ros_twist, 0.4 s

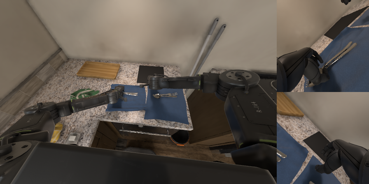R 577 -29 1014, 15 2 -99, 98 9 15, 37, tips 12 15 104, 17 64 105, 3 64 105, -10 65 102, -23 66 92. L 539 175 932, 25 -2 -97, -97 5 -25, 9, tips 15 -24 91, 15 -55 92, 6 -37 62, -9 -34 56, -18 -33 50. Base. Head 6 54. Camera 127 8 1541, 58 6 -81, 10 -100 0

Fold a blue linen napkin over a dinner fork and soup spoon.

right_twist: {linear: {x: 0.000, y: 0.000, z: 0.000}, angular: {x: 0.00, y: 0.00, z: 0.00}}
right_gripper: {position: 0.037}
right_thumb: {thumb_x: 0.000, thumb_y: 0.000, thumb_z: 0.000}
right_index: {index_x: 0.000, index_y: 0.000, index_z: 0.000}
right_middle: {middle_x: 0.000, middle_y: 0.000, middle_z: 0.000}
right_ring: {ring_x: 0.000, ring_y: 0.000, ring_z: 0.000}
right_little: {little_x: 0.000, little_y: 0.000, little_z: 0.000}
left_twist: {linear: {x: 0.006, y: 0.008, z: 0.093}, angular: {x: 0.00, y: 0.01, z: -0.01}}
left_gripper: {position: 0.010}
left_thumb: {thumb_x: 0.000, thumb_y: 0.003, thumb_z: 0.000}
left_index: {index_x: 0.000, index_y: 0.000, index_z: 0.000}
left_middle: {middle_x: 0.000, middle_y: 0.000, middle_z: 0.000}
left_ring: {ring_x: 0.000, ring_y: 0.000, ring_z: 0.000}
left_little: {little_x: 0.000, little_y: 0.000, little_z: 0.000}
cmd_vel: {linear: {x: 0.000, y: 0.000}, angular: {z: 0.000}}
head: {pan: 0.00, tilt: 0.00}
